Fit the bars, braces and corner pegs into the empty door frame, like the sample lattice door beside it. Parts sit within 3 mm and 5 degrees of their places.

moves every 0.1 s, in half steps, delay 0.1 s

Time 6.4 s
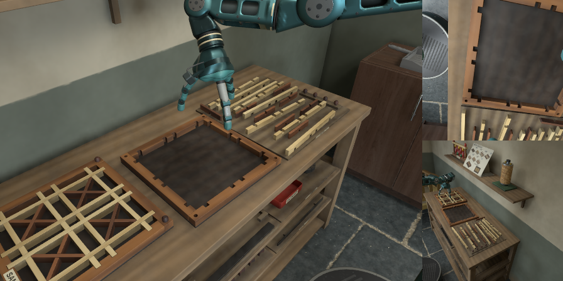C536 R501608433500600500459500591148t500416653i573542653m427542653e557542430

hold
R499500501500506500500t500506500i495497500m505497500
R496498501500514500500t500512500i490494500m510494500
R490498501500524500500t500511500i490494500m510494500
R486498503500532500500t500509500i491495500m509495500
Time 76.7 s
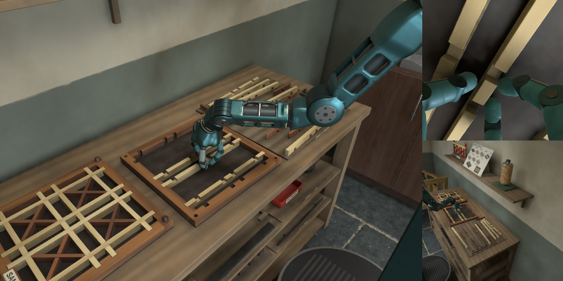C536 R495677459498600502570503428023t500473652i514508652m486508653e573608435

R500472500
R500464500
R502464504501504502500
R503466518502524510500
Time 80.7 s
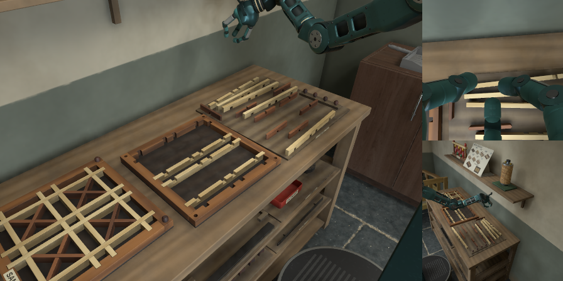C536 R521607569464585539593531518023t500473652i514508652m486508653e586582492

R519474542468580496500
R517476536474572494500
R514482529480560493500
R508488520484544493500
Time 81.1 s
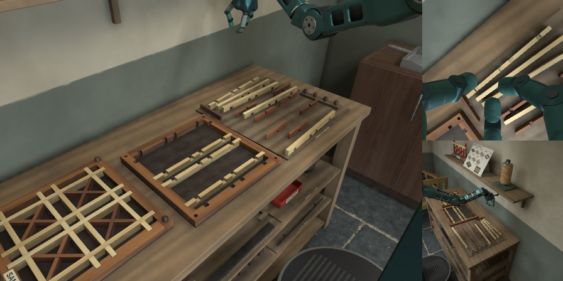C536 R526602578485594532587528459023t500473652i514508652m486508653e580572496

R506492515489530494500
hold
R503500501499504498500
hold
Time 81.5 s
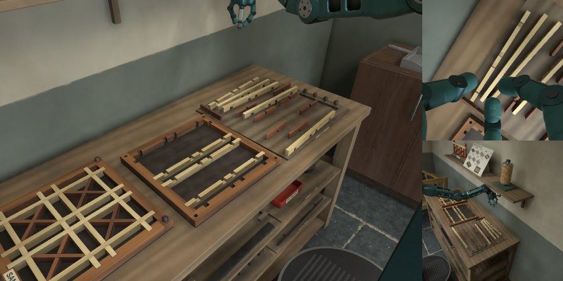C536 R528600581496597526575520438023t500473652i514508652m486508653e576562499

hold
hold
R497504499
R497512499e499514498
R497524499500500500500e500526500
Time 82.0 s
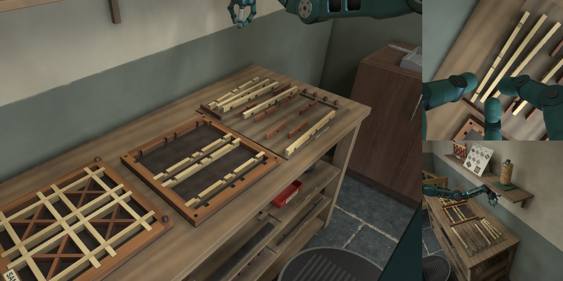C536 R528600581496596526575520437023t500473652i514508652m486508653e576562499

R499532498e500534500
R500536500e500538500
R500546500e500544500
R500554500e500550500
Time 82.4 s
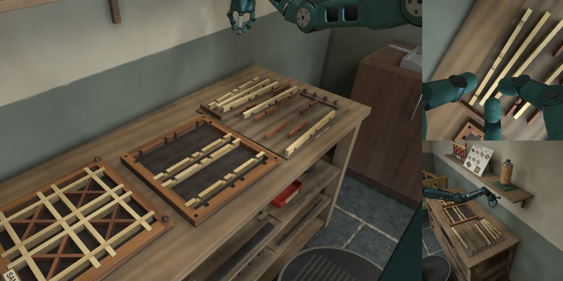C536 R528608581496596526575520437023t500473652i514508652m486508653e576569498

R500554500e502550499
R500550500e502548499
R500546500e500546500
R500544500e500546500
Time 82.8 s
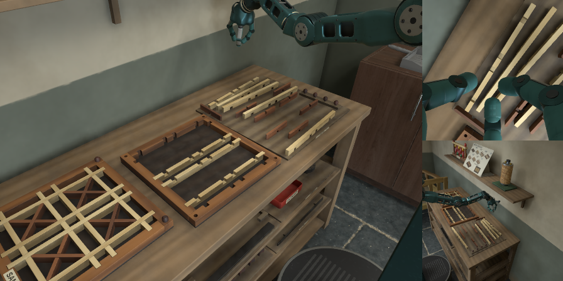C536 R528619581496596526575520437023t500473652i514508652m486508653e576579498

R500546500e500546500
R500544500e500544500
R500544500e500544500
R500544500e500546500
